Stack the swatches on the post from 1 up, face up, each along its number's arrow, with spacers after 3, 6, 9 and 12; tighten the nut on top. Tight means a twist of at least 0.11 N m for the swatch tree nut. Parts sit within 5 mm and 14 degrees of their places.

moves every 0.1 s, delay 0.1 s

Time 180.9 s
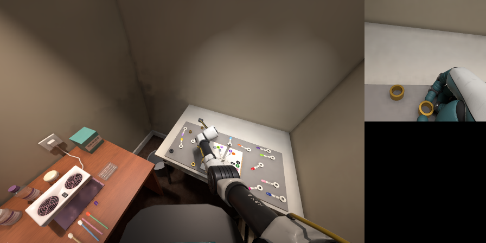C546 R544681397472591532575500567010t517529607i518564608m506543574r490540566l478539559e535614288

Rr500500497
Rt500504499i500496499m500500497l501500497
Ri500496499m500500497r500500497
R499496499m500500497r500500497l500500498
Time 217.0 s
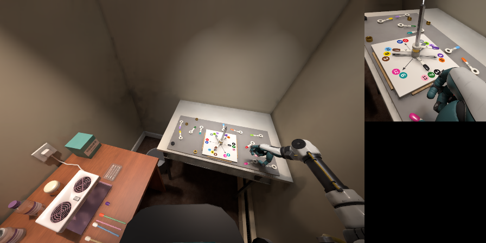C546 R601659332460590484462500592021t517522606i517572608m506543574r490540566l478540559e611598243

hold
R501499501500504499500
R507502504499509498500
R512506507498515498500
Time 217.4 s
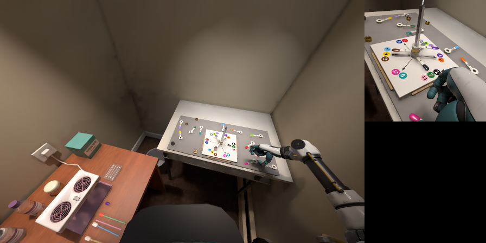C545 R601659333461591485464500593021t517522606i517572608m506543574r490540566l478540559e612598243

R514507509498518497500
R516508509499520497500
R517507508499521496500
R518507506499522497500
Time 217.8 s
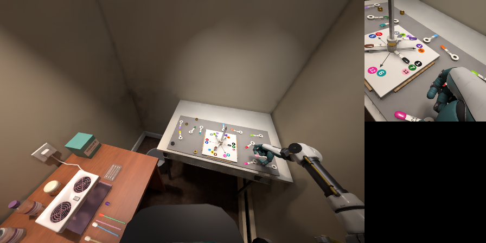C546 R607663336461592492487503599021t517522606i517572608m506543574r490540566l478540559e611599241

R519507505500522497500
R520506504501522497500
R520506502501522497500
R521505500501522498500
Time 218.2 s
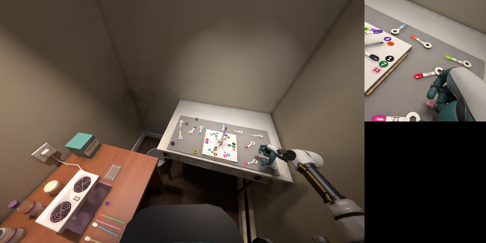C546 R615666339464593503516504599021t517522606i517572608m506543574r490540566l478540559e610600238

R521505498501522498500
R522505495501522499500
R522506493502522499500
R522508489502522500500
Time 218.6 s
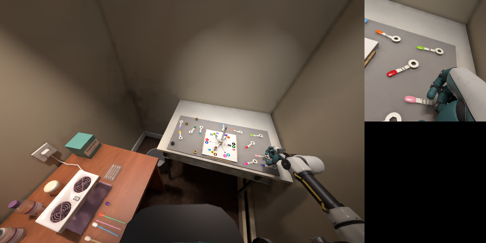C546 R624668338467594514544502590021t517522606i517572608m506543574r490540566l478540559e609602234

R522510486503521501500
R520512483503520502500
R517513482503517502500
R511511485503513503500
